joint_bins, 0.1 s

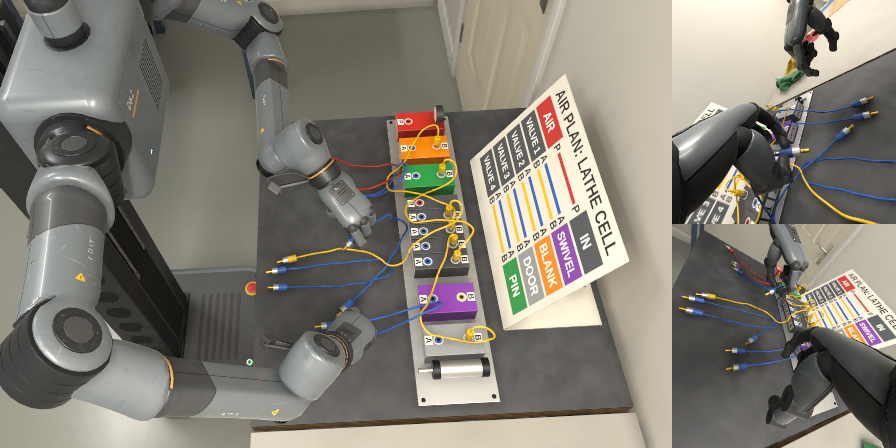R joints 84 102 -132 108 -17 24 77, 438 -347 119, 0 -1 -100, 57 82 -1, 39, tips 17 9 116, 27 84 117, 6 44 75, -13 40 67. L joints 41 30 -75 111 7 -53 46, 470 -126 121, 24 -10 -97, -60 77 -23, 1, tips 16 -32 109, 24 -54 111, 6 -45 63, -14 -43 56. Torso joints 722. Base. Camera 451 -737 1137, -2 54 -84, 100 -4 -5

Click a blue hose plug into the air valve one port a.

128 128 128 128 128 128 128 104 128 128 128 128 128 128 128 128 128 128 128 128 128 132 127 129 118 131 125 0 128 128 128 128 128 127 128 128 128 128 128 128 128 128 128 128
